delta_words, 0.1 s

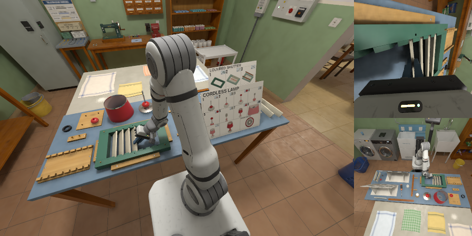R -242 621 354, -68 70 -20, -67 -71 -21, 6. Base. Camera 656, 0 75 66, 100 0 0

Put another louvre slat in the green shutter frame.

R left 1 tipnear 1 open 16
